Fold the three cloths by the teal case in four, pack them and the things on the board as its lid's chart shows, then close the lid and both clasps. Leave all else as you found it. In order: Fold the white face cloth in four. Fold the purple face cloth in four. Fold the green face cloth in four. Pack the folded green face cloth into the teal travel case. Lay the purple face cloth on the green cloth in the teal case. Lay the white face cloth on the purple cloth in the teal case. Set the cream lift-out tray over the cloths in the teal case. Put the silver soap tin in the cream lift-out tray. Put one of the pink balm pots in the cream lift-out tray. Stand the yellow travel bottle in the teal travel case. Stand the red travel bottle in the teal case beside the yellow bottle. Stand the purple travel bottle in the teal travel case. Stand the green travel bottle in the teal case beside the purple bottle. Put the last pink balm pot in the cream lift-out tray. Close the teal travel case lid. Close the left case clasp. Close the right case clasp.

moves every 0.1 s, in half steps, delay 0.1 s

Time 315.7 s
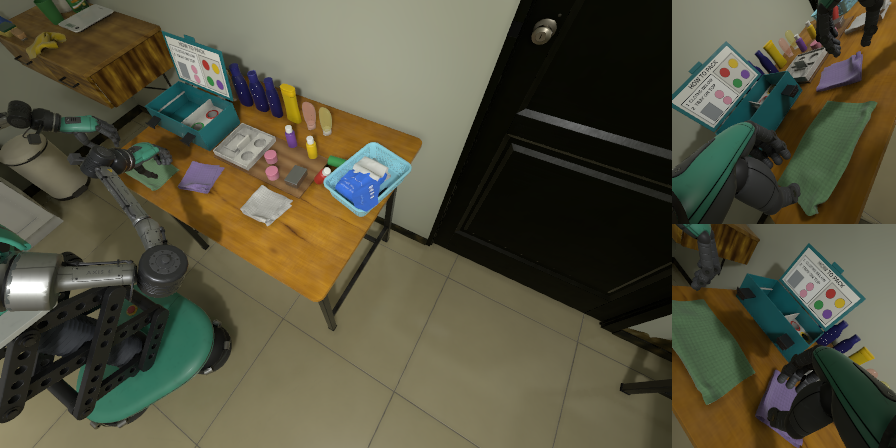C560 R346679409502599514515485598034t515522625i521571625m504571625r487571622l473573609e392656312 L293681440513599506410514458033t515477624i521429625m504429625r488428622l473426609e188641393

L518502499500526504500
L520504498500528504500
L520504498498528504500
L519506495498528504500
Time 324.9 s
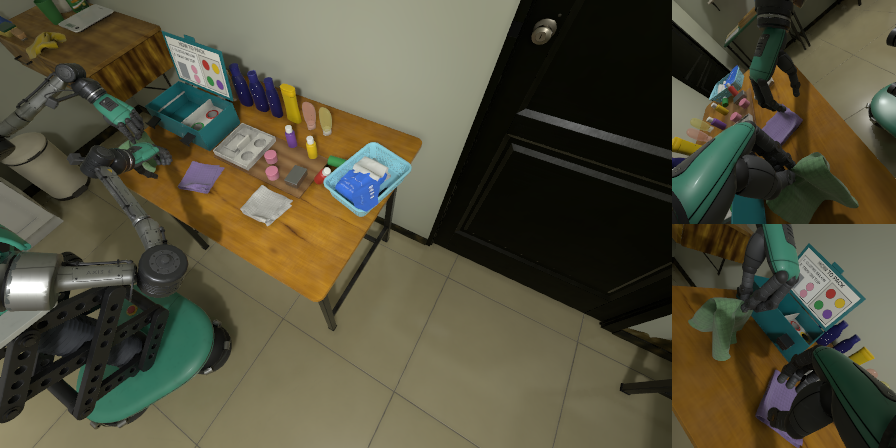C560 R346679409502599514515485598034t515522625i521571625m504571625r487571622l473573609e392657312 L322672438500600499413500550000t515460624i523448626m505450624r488453622l472451609e234648412

L517498501500498500500
hold
hold
hold
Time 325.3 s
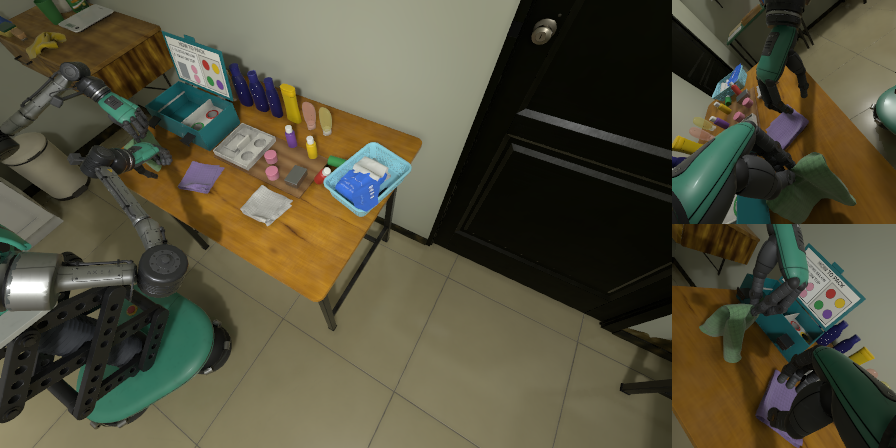C560 R346679409502599514515485598034t515522625i521571625m504571625r487571622l473573609e392657312 L325671438499600499413500549000t515460624i523448626m505450624r488453622l472451609e238647413

hold
hold
hold
hold
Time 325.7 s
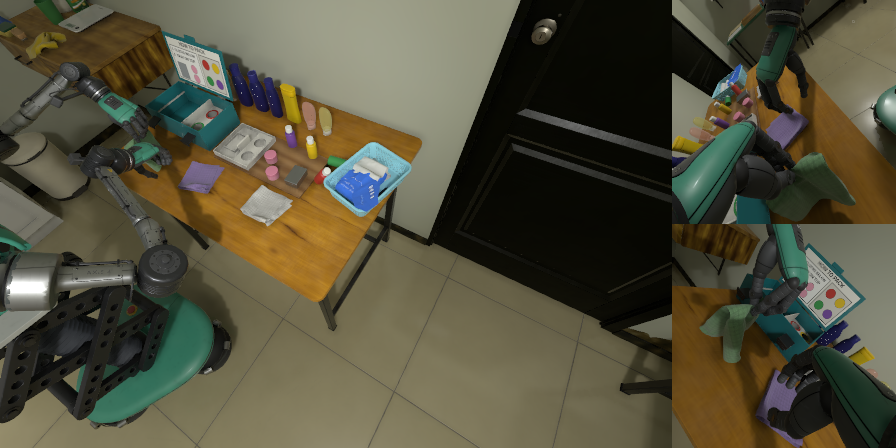C560 R346679409502599514515485598034t515522625i521571625m504571625r487571622l473573609e392657312 L325671438500600499413500549000t515460624i523448626m505450624r488453622l472451609e237647413

hold
hold
hold
hold
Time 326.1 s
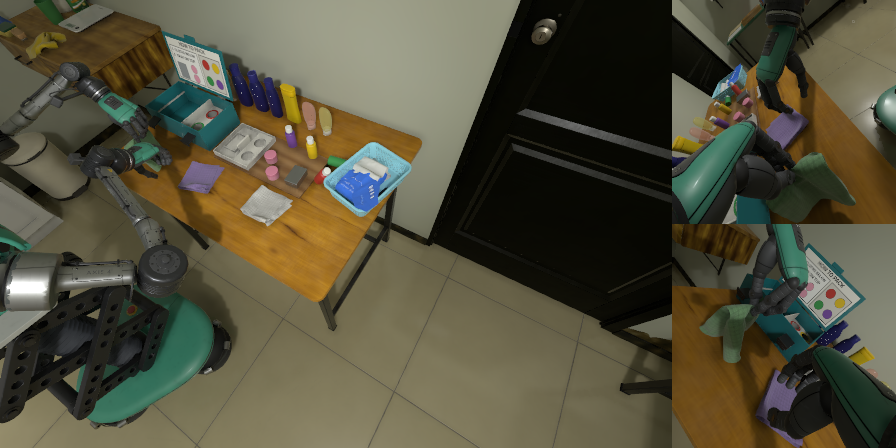C560 R346679409502599514515485598034t515522625i521571625m504571625r487571622l473573609e392657312 L325671438500600499413500549000t515460624i523448626m505450624r488453622l472451609e237647413

hold
hold
hold
L490498504
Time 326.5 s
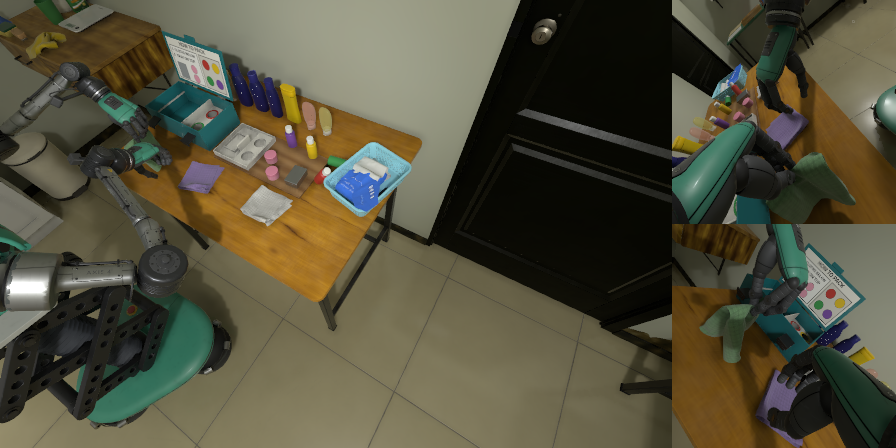C560 R346679409502599514515485598034t515522625i521571625m504571625r487571622l473573609e392657312 L325672438500600499413500549000t515460624i523448626m505450624r488453622l472451609e237647413

L477496512
L464496519
L455496524502498501500
L452496527
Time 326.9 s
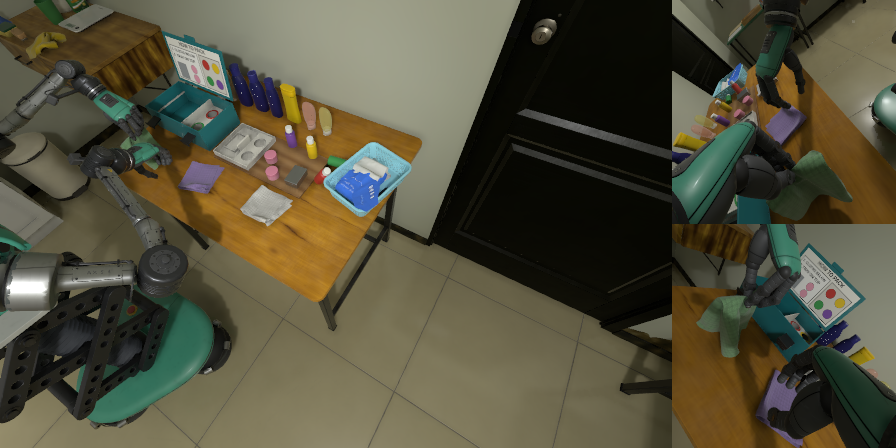C560 R346679409502599514515485598034t515522625i521571625m504571625r487571622l473573609e392657312 L320671441500600499413500549000t515460624i523448626m505450624r488453622l472451609e235647413

L451496529
L451498529e468490499
L452500527500500500500e470488500
L451498529
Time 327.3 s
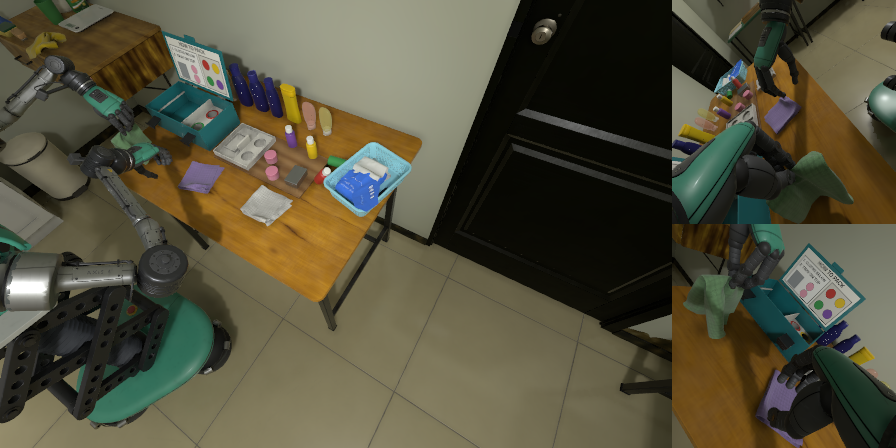C560 R346679409502599514515485598034t515522625i521571625m504571625r487571622l473573609e392657312 L310671447500600500412500548000t515460624i523448626m505450624r488453622l472451609e228645413

L450500531
L448502535
L448506536
L458510528
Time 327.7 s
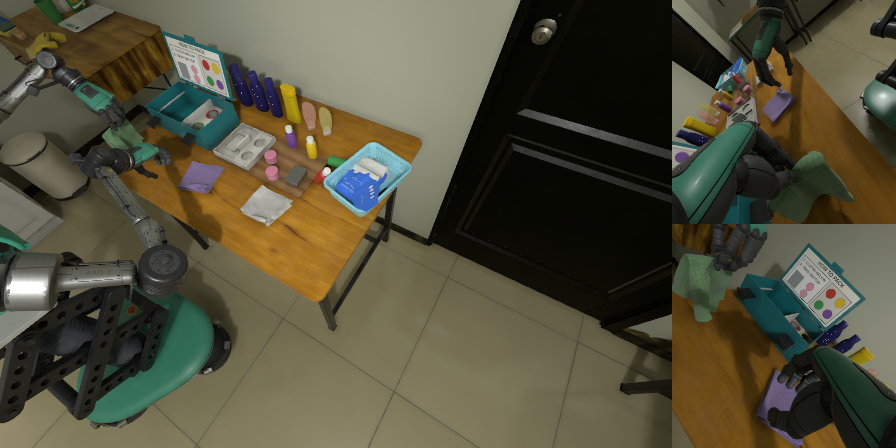C560 R346679409502599514515485598034t515522625i521571625m504571625r487571622l473573609e392656312 L300671454500600500412500548000t515460624i523448626m505450624r488453622l472451609e223644412

L476516516501500503500
L507524499504500506500
L533532484505500509500
L542536477507500509500
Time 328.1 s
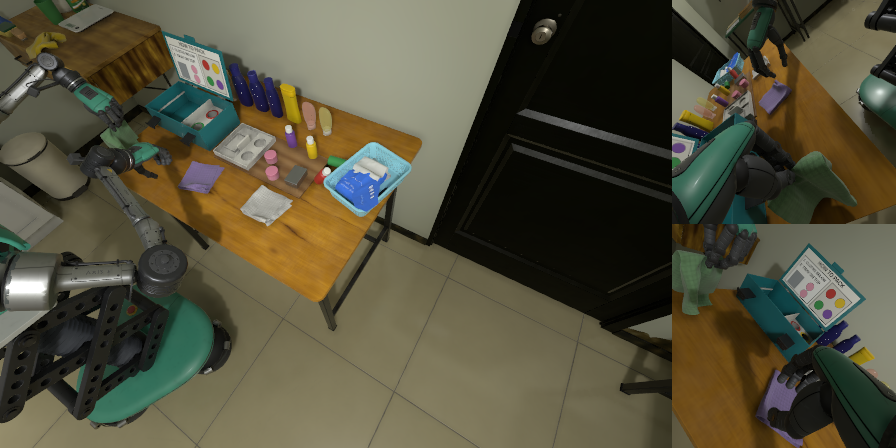C560 R346679409502599514515485598034t515522625i521571625m504571625r487571622l473573609e392656312 L297675456497600502412497548000t515460624i523448626m505450624r488453622l472451609e222644412

L541536476507500509500
L541536476505500509500
L540534478505500509500
L542536479507500509500
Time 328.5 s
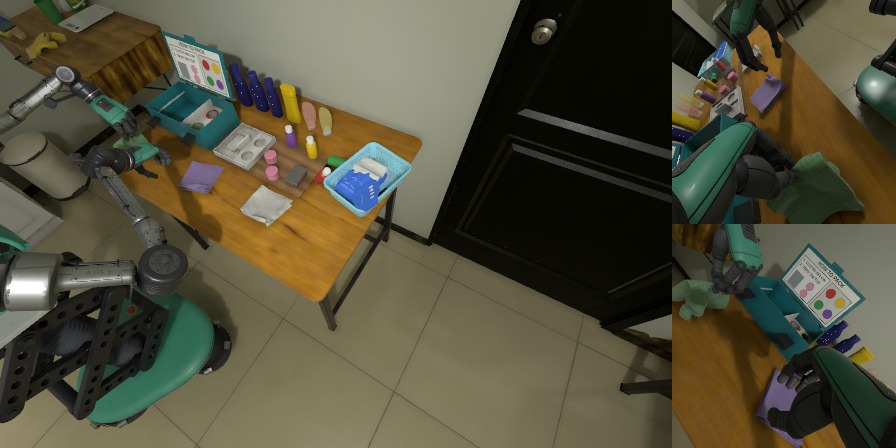C560 R346679409502599514515485598034t515522625i521571625m504571625r487571622l473573609e392656312 L306684451490599506413488548000t515460624i523448626m505450624r488453622l472451609e228647412

L540534478506500511500
L540534478506500511500
L540534478506500511500
L542534477508500512500
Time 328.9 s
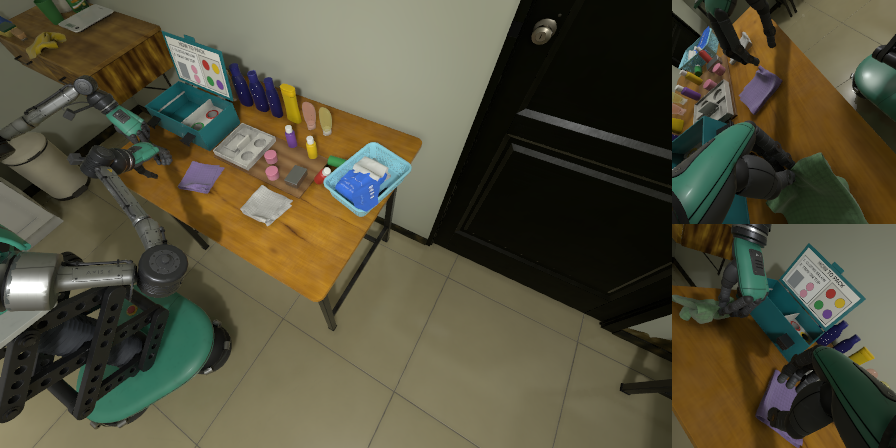C560 R346679409502599514515485598034t515522625i521571625m504571625r487571622l473573609e392656312 L314691447481598510414479547000t515460624i523448626m505450624r488453622l472451609e235649411

L542530477508500512500
L544528478508500512500
L542526477506500511500
L537520479505500509500
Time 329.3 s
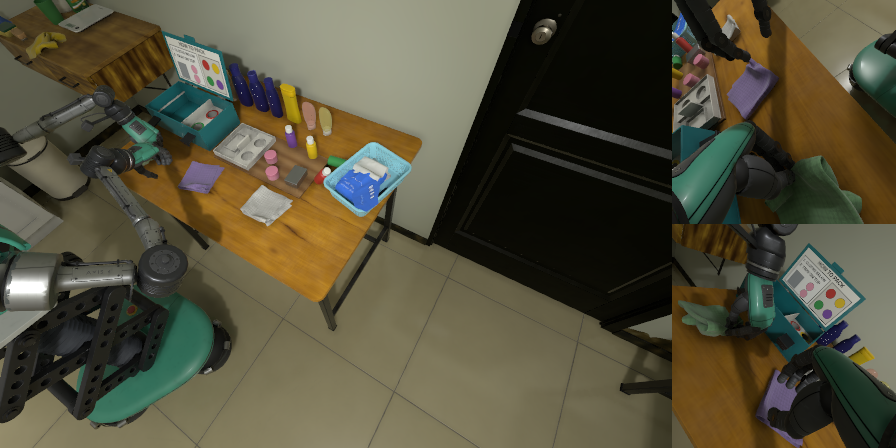C560 R346679409502599514515485598034t515522625i521571625m504571625r487571622l473573609e392656312 L322697443474595515416470546000t515460624i523448626m505450624r488453622l472451609e241650411

L526512485504500506500
L514506493
hold
hold
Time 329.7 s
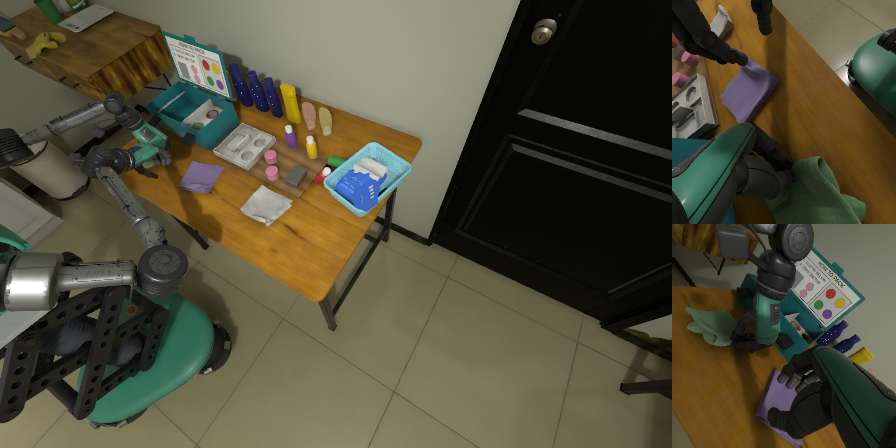C560 R346679409502599514515485598034t515522625i521571625m504571625r487571622l473573609e392656312 L327699440470594517418465545000t515460624i523448626m505450624r488453622l472451609e248650410

hold
L498488499498500495500
L498474499497500492500e484492506
L496460500495500487500
L494450499492500483500
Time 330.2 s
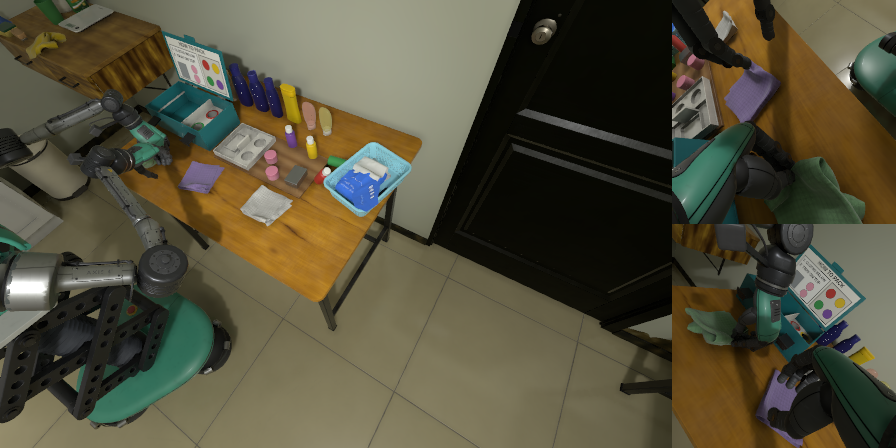C560 R346679409502599514515485598034t515522625i521571625m504571625r487571622l473573609e392656312 L327697440473595516417469545000t515460624i523448626m505450624r488453622l472451609e246650410

L492446499488500482500
L491446501490500483500
L488446502490500483500
L483446504491500485500
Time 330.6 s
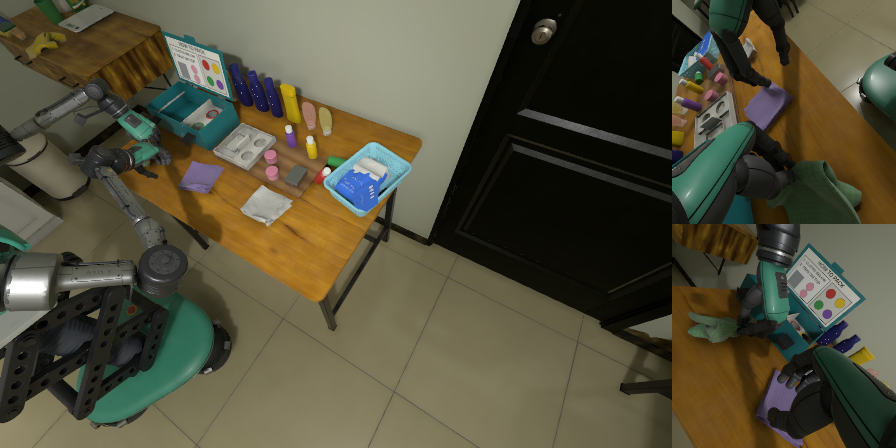C560 R346679409502599514515485598034t515522625i521571625m504571625r487571622l473573609e392656312 L326687440485598509414482547000t515460624i523448626m505450624r488453622l472451609e241649412

L478446506491500485500
L473450508491500485500
L470458509492500488500
L467466512493500491500
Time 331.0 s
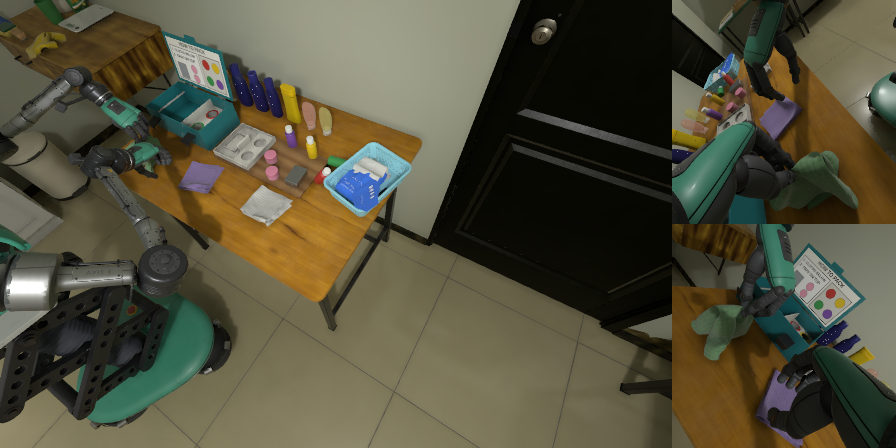C560 R346679409502599514515485598034t515522625i521571625m504571625r487571622l473573609e392656312 L322676441496600503412495548000t515460624i523448626m505450624r488453622l472451609e235648412

L463472517
L459476520
L463482517
L470490514
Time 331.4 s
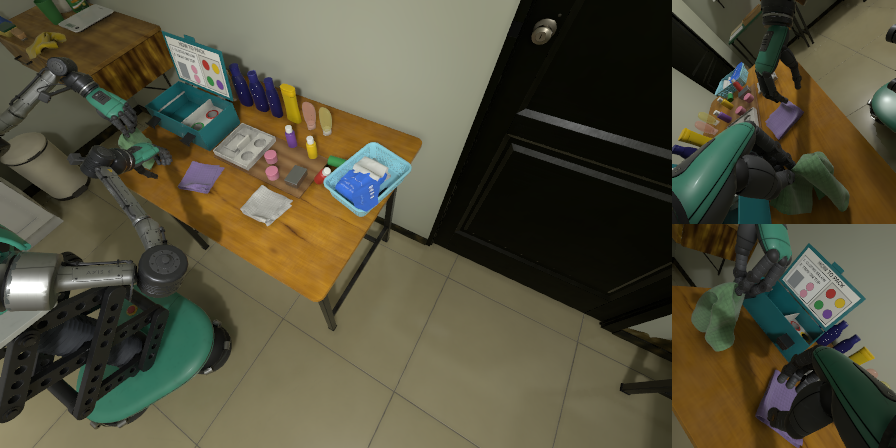C560 R346679409502599514515485598034t515522625i521571625m504571625r487571622l473573609e392656312 L314670444500600500412500548000t515460624i523448626m505450624r488453622l472451609e230646412

L483496508
hold
hold
hold
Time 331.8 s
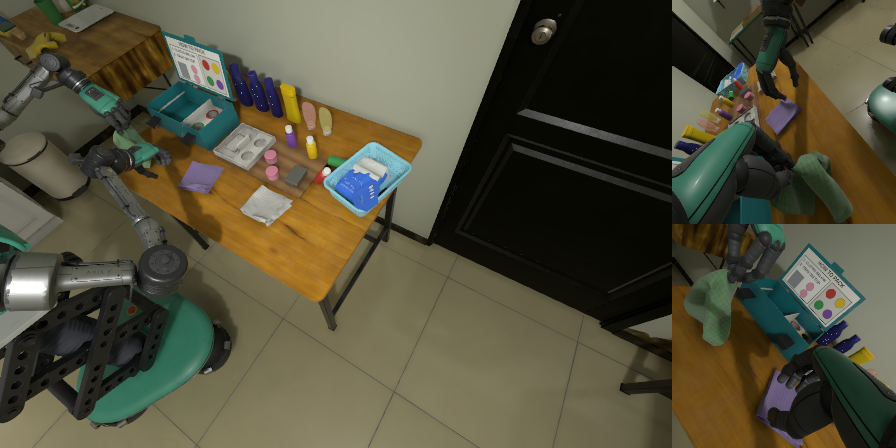C560 R346679409502599514515485598034t515522625i521571625m504571625r487571622l473573609e392656312 L310668446500600500412500548000t515460624i523448626m505450624r488453622l472451609e228646412

hold
hold
hold
hold
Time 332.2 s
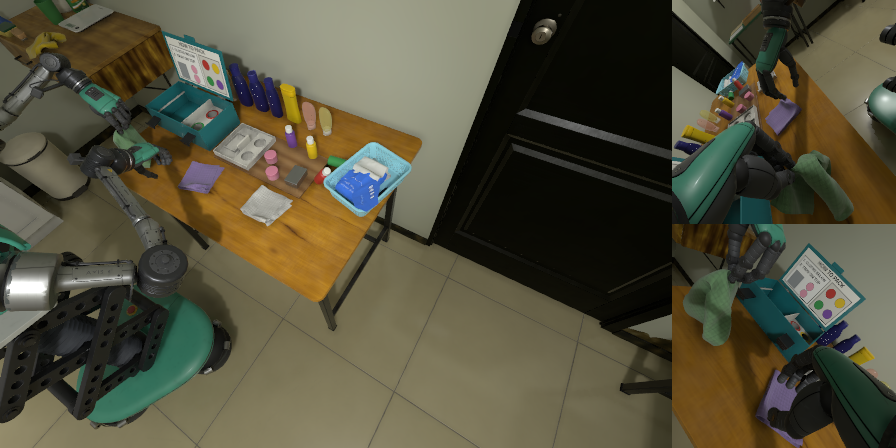C560 R346679409502599514515485598034t515522625i521571625m504571625r487571622l473573609e392656312 L310668446500600500412500548000t515460624i523448626m505450624r488453622l472451609e228646412

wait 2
L501500498
L501508498
L502520496
L504532495
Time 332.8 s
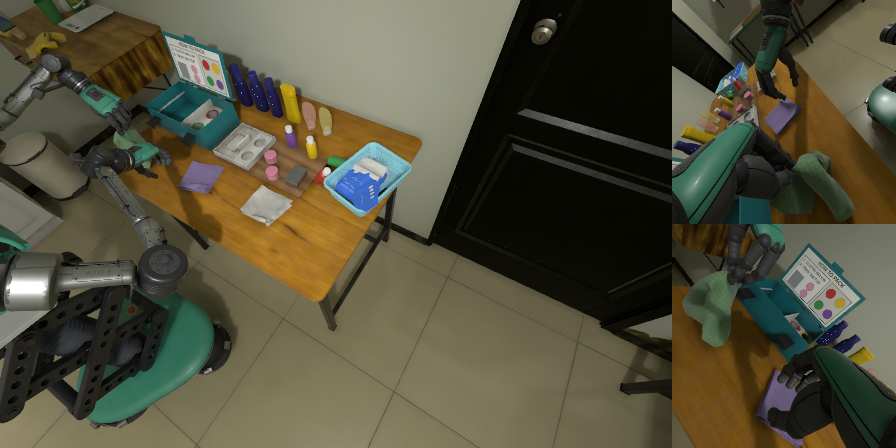C560 R346679409502599514515485598034t515522625i521571625m504571625r487571622l473573609e392656312 L310669446500600500412500548000t515460624i523448626m505450624r488453622l472451609e228646412

L505540493500502500500
L505546493
L504546495
L502546494
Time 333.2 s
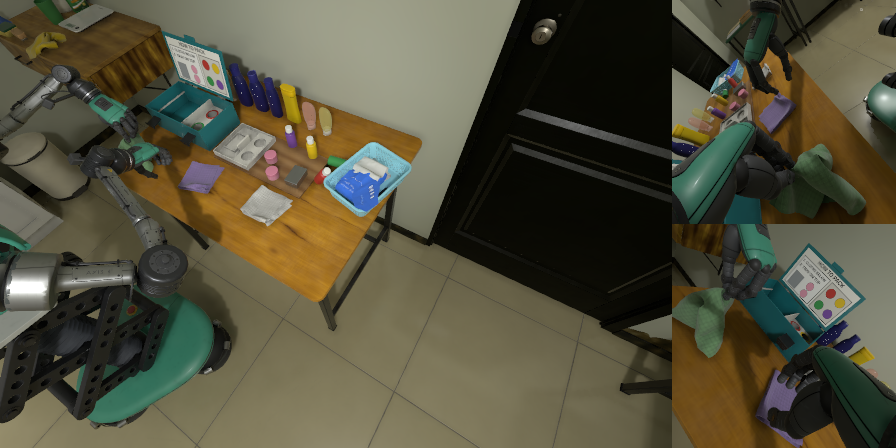C560 R346679409502599514515485598034t515522625i521571625m504571625r487571622l473573609e392656312 L312678445500600500413500549000t515460624i523448626m505450624r488453622l472451609e228649411

L502544494
L502536496
L501526498
Le496498500
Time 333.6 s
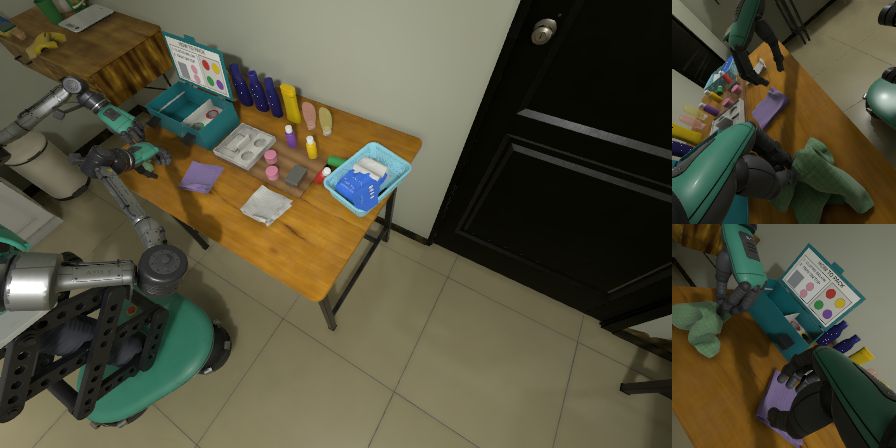C560 R346679409502599514515485598034t515522625i521571625m504571625r487571622l473573609e392656312 L312686444500600500413500549000t515460624i523448626m505450624r488453622l472451609e228652409

hold
L500498500
hold
L500500500
L501504503
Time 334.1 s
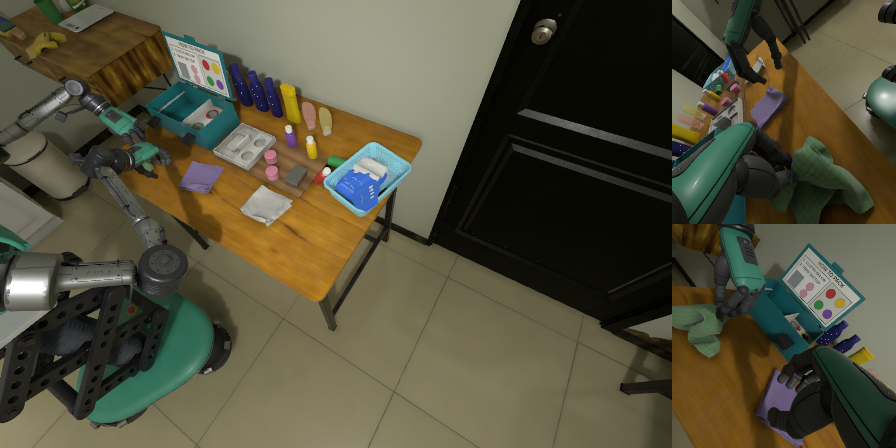C560 R346679409502599514515485598034t515522625i521571625m504571625r487571622l473573609e392656312 L312688444500600500413500549000t515460624i523448626m505450624r488453622l472451609e227652409

L503510508
L507516514
L508520517
L507518514
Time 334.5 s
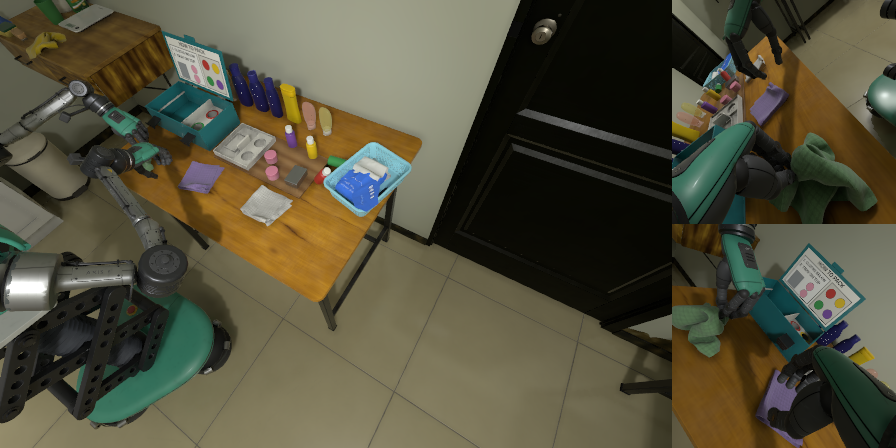C560 R346679409502599514515485598034t515522625i521571625m504571625r487571622l473573609e392656312 L313690446500600500413500549000t515460624i523448626m505450624r488453622l472451609e229652409

L504514510
hold
L502502501
hold
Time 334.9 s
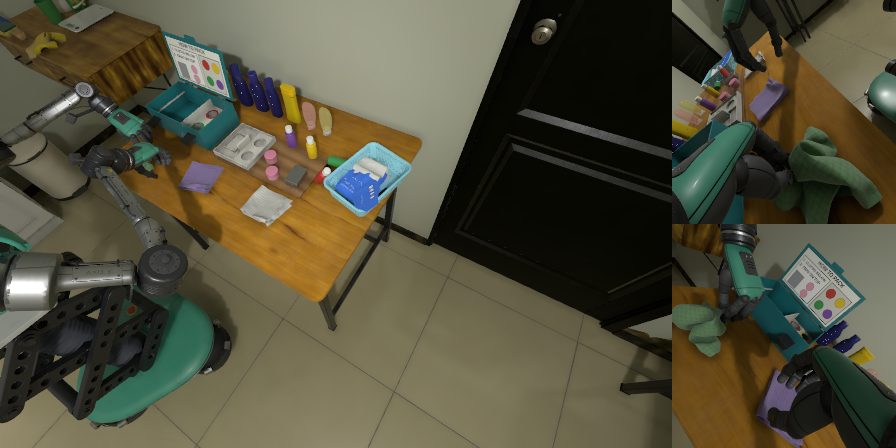C560 R346679409502599514515485598034t515522625i521571625m504571625r487571622l473573609e392656312 L314693448500600500413500549000t515460624i523448626m505450624r488453622l472451609e231652409

hold
Lt504467482r500499500
L498496499500498500500t503478489i497512494m500501498r499494500l499495501
Lt501500498i499494499m499488501r499485501l499486501
L500496500t500516500i499484500m499483501r499478500l500479501
Lt501520501i500482500m500485501r500482500l500484500
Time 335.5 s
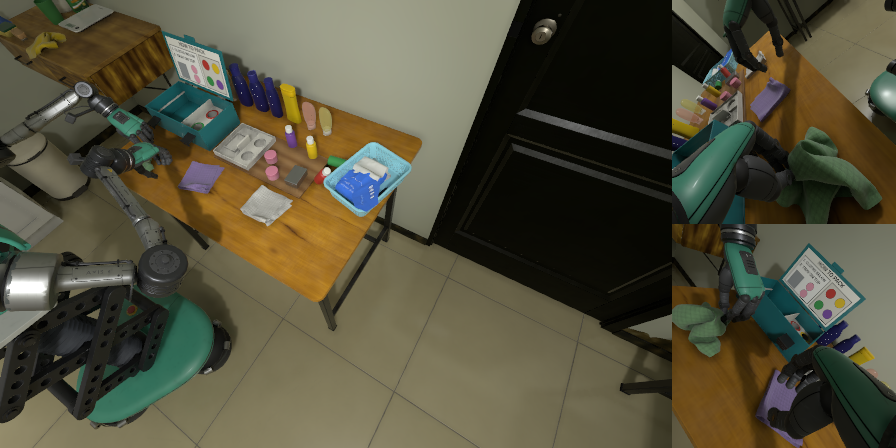C560 R346679409502599514515485598034t515522625i521571625m504571625r487571622l473573609e392656312 L314692448500600500412500548000t514459623i521445625m504444624r487443622l471442610e231652409

L500496500i500485500m500488501l501493499
Lt500507500i500494499m500494500l501495499
Li500499500
hold
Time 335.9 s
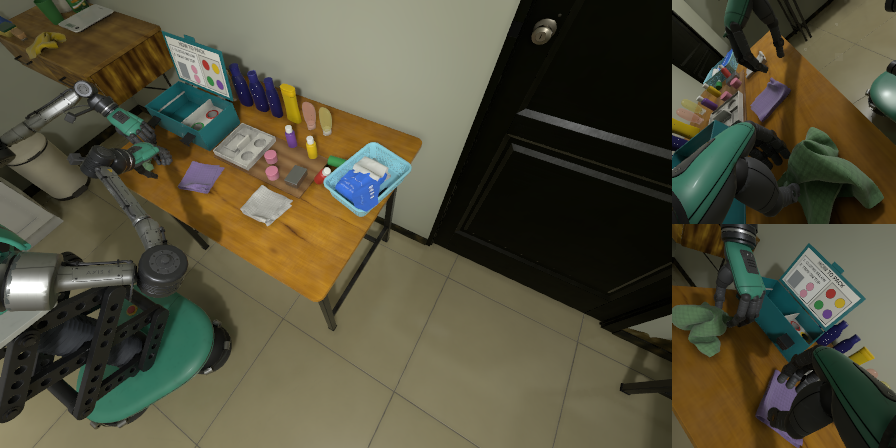C560 R346679409502599514515485598034t515522625i521571625m504571625r487571622l473573609e392656312 L314692448500600500412500548033t515477624i521429625m504429625r487429622l472429609e231652409

hold
hold
L498484499500496500500
L497466501500492500500
L495454502500488500500
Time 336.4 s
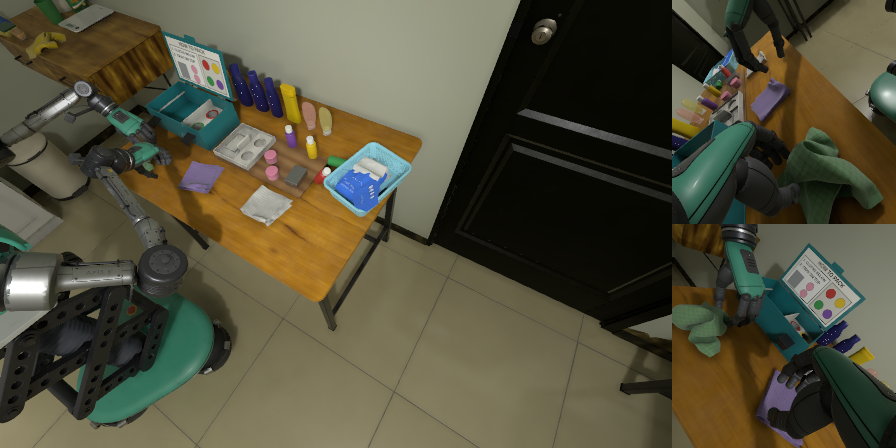C560 R346679409502599514515485598034t515522625i521571625m504571625r487571622l473573609e392656312 L314691448500600500412500547034t515478624i521429626m504429625r487429622l472427609e231652409

L492454503500484500500
L490466504500478500500
L488480503500474500500
L484490502500472500500
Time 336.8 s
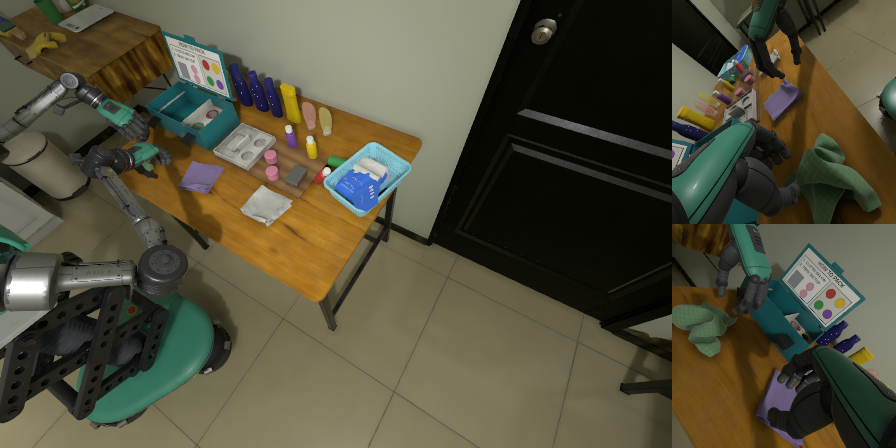C560 R346679409502599514515485598034t515522625i521571625m504571625r487571622l473573609e392656312 L312682448500600500406500534034t515478624i521429626m504429625r487429622l472427609e225650409

L484492502502472501500
L482494501500474500500
L481492503500474500500
L480494502501472498500
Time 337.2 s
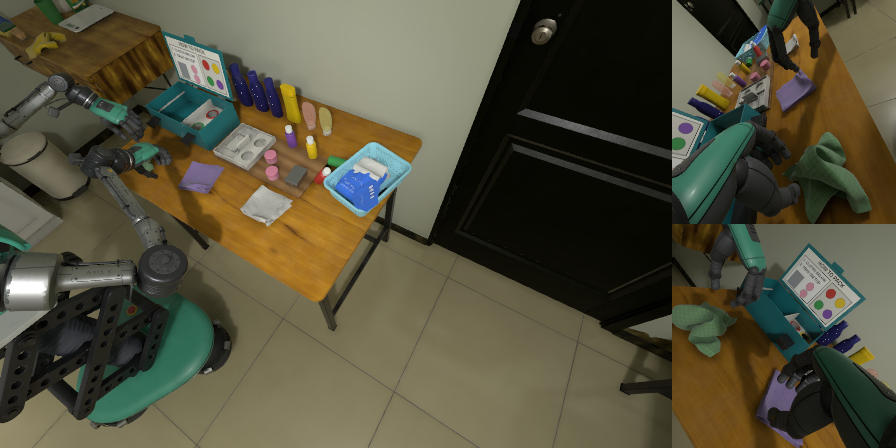C560 R346679409502599514515485598034t515522625i521571625m504571625r487571622l473573609e392656312 L309681449500600500402500517034t515478624i521429626m504429625r487429622l472427609e220651408

L478494501501472498500
L474496500500472500500
L472494499500472500500
L470496498500472500500
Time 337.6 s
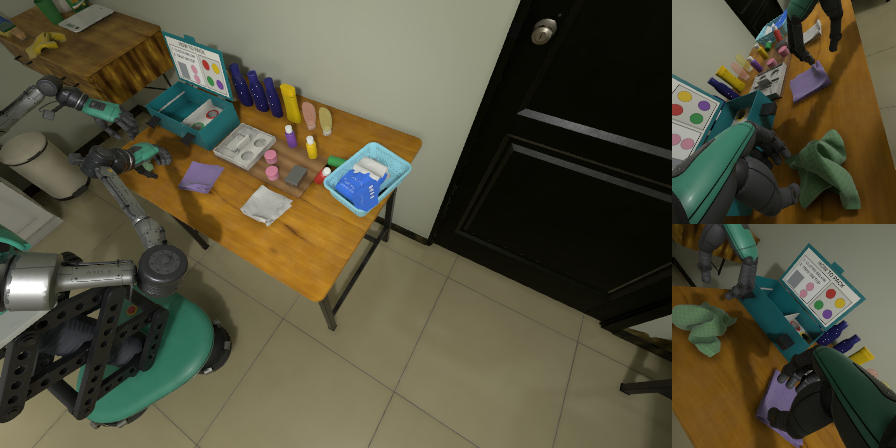C560 R346679409502599514515485598034t515522625i521571625m504571625r487571622l473573609e392656312 L304680449500600500400500497034t515478624i521429626m504429625r487429622l472427609e213650405

L470498500500472500500
L468498499500472500500
L466498499500474500500
L463496500502474501500e459478485
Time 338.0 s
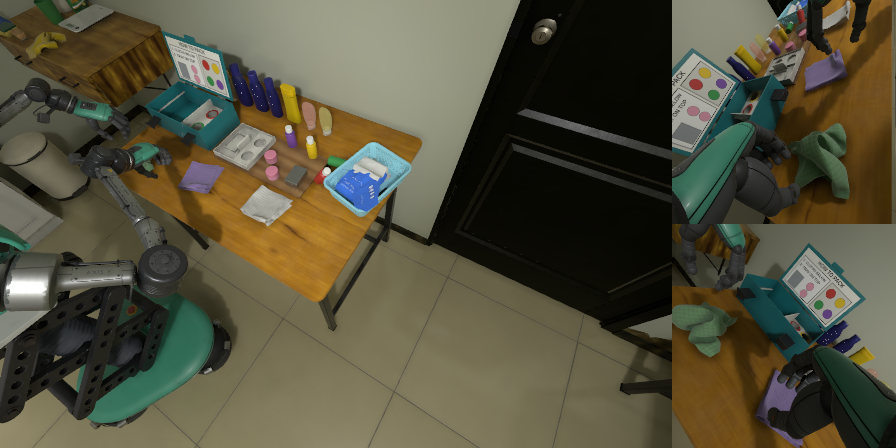C560 R346679409502599514515485598034t515522625i521571625m504571625r487571622l473573609e392656312 L298679449500600500403500477034t515478624i521429626m504429625r487429622l472427609e205649402

L464498498500474500500e459476485
L468498499500478500500
L477500499500484500500
hold
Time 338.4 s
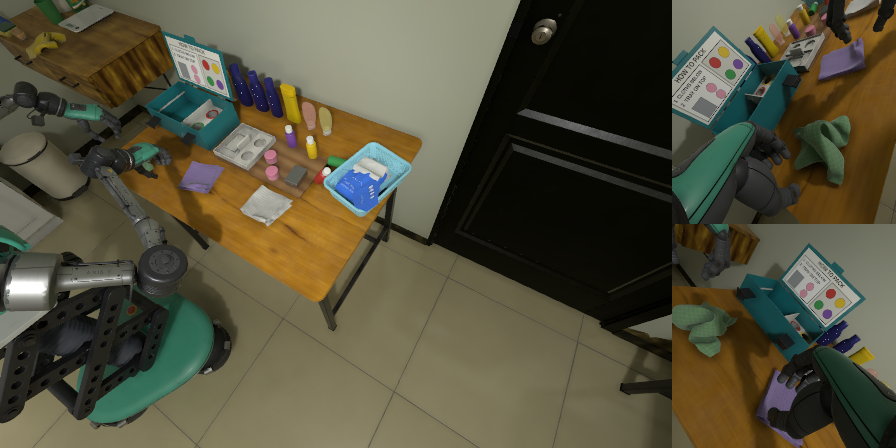C560 R346680409502599514515485598034t515522625i521571625m504571625r487571622l473573609e392657312 L291679449501600500408501460034t515478624i521429626m504429625r487429622l472427609e196645399

L496500498499496502500
hold
L500498500500500500500
L500500500t500499500i500501499m500501500l500501500
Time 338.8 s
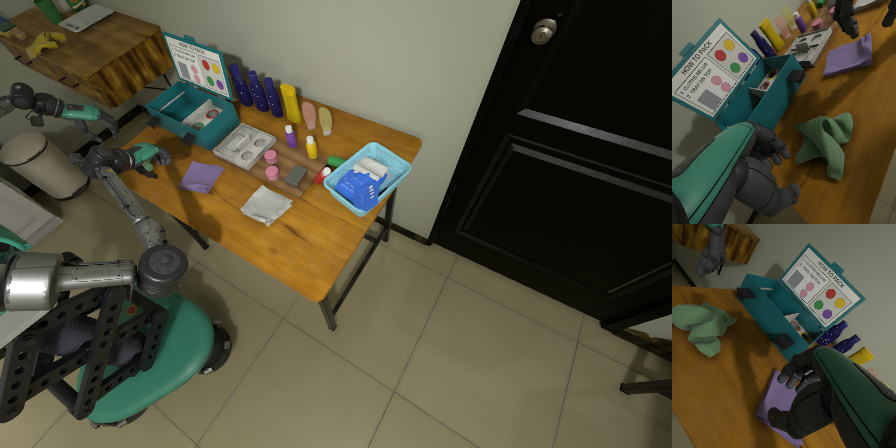C560 R346679409502599514515485598034t515522625i521571625m504571625r487571622l473573609e392656312 L289679449500600500410500456034t515478624i521429626m504429625r487429622l472427609e195644398

L500500496500496500500t500496500i500504499
L499502491500490500500t500499501i500501500
L501504487500484500500t500497500i500502500
L502506486500482500500t500501500i500499500
L503510484500480500500i500499500
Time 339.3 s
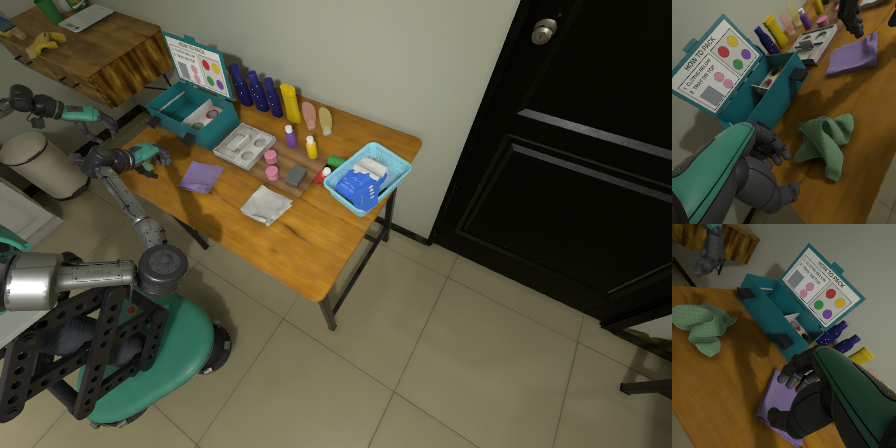C560 R346679409502599514515485598034t515522625i521571625m504571625r487571622l473573609e392656312 L289679448500600500413500450030t515476624i521431625m504430625r487429622l472428609e194644397

L505514483500478500500
L505518483500478500500
L505520483500478500500
L506522485500478500500
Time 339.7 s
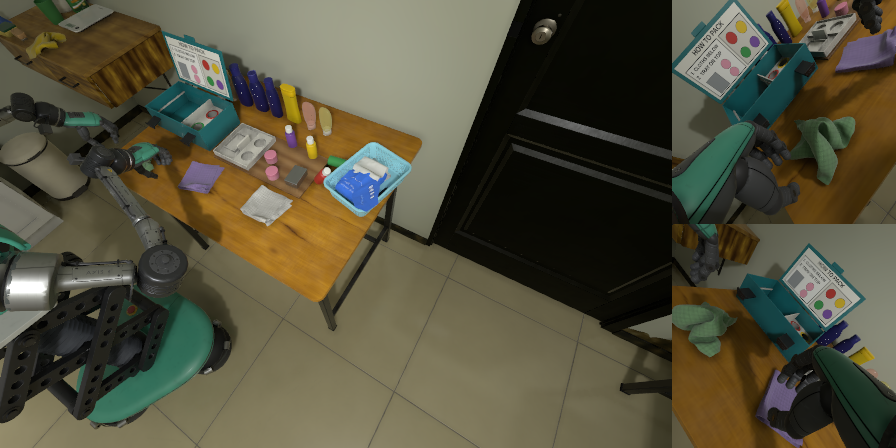C560 R346679409502599514515485598034t515522625i521571625m504571625r487571622l473573609e392656312 L290682444500600500422500437031t515476624i521430625m504430625r487429622l472428609e193645396

L506526485500478500500
L508528486500478500500
L508530486500480500500
L508532486500484500500
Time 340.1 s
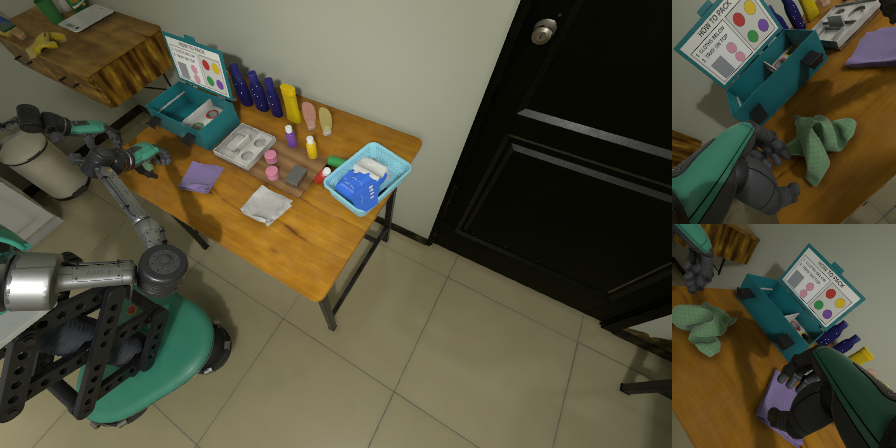C560 R346679409502599514515485598034t515522625i521571625m504571625r487571622l473573609e392656312 L292687441500600500433500426031t515476624i521430625m504430625r487429622l472428609e195649395

L508536486500490500500
L507544488
L506548492
L504542495
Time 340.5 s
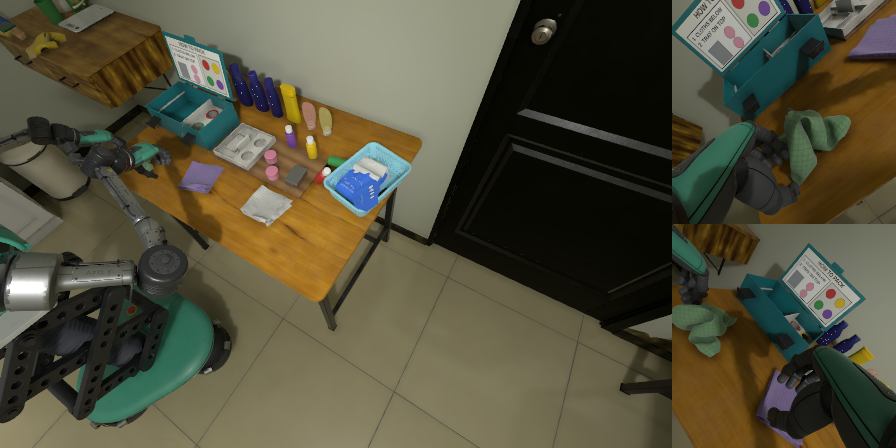C560 R346679409502599514515485598034t515522625i521571625m504571625r487571622l473573609e392656312 L293695439500600500439500420031t515476624i521430625m504430625r487429622l472428609e197653393

L501532498
L500514500
hold
hold
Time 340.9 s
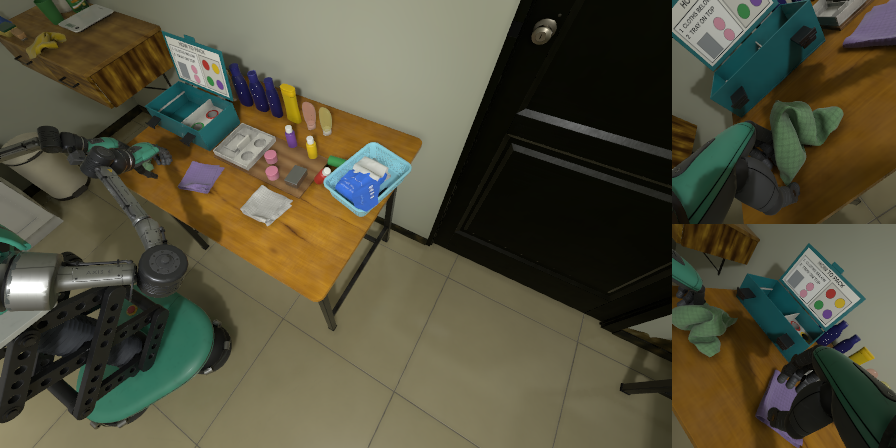C560 R346679409502599514515485598034t515522625i521571625m504571625r487571622l473573609e392656312 L294702438500600500439500421031t515476624i521430625m504430625r487429622l472428609e197656391

hold
Lt500498500i500502500m500502500r500504499l500503500
Lt500496500i500504500m500504500r500506499l500505500
Li500504500m500504500l500505500
Lt500496500i500504500m500505500r500505500l500505500
